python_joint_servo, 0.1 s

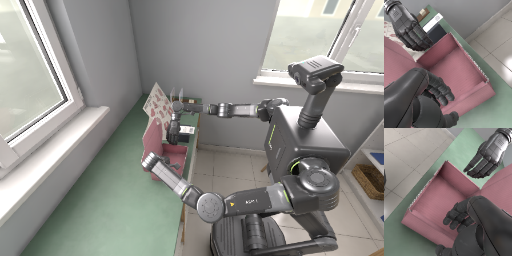R joints 61 34 -43 55 89 -88 -80, 563 -267 839, 0 0 -100, 2 100 0, 35, tips 15 22 124, 21 72 125, 4 72 125, -13 73 121, -27 74 109. L joints 68 8 -57 51 84 -75 -61, 571 -9 839, 0 0 -100, 3 100 0, 18, tips 15 -30 124, 21 -63 125, 4 -63 126, -12 -64 122, -28 -67 109. Torso joints 276. Base. Camera 378 580 1611, 8 -79 -61, -99 -13 3
right.servo_j([1.071, 0.596, -0.751, 0.951, 1.561, -1.544, -1.391])
right.gripper.move(0.035)
right.move_thumb(0.015, 0.022, 0.124)
right.move_index(0.021, 0.072, 0.125)
right.move_middle(0.004, 0.072, 0.125)
right.move_ring(-0.013, 0.073, 0.121)
right.move_little(-0.027, 0.074, 0.109)
left.servo_j([1.181, 0.135, -0.987, 0.883, 1.462, -1.309, -1.067])
left.gripper.move(0.018)
left.move_thumb(0.015, -0.030, 0.124)
left.move_index(0.021, -0.063, 0.125)
left.move_middle(0.004, -0.063, 0.126)
left.move_ring(-0.012, -0.064, 0.122)
left.move_little(-0.028, -0.067, 0.109)
torso.move(0.276)
base.move(0.000, 0.000, 0.000)

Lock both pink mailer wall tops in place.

right.servo_j([1.071, 0.592, -0.751, 0.944, 1.559, -1.542, -1.397])
right.gripper.move(0.031)
right.move_thumb(0.015, 0.025, 0.124)
right.move_index(0.021, 0.069, 0.125)
right.move_middle(0.004, 0.068, 0.125)
right.move_ring(-0.013, 0.069, 0.121)
right.move_little(-0.027, 0.069, 0.109)
left.servo_j([1.181, 0.134, -0.987, 0.881, 1.462, -1.308, -1.069])
left.gripper.move(0.019)
left.move_thumb(0.015, -0.030, 0.125)
left.move_index(0.021, -0.064, 0.125)
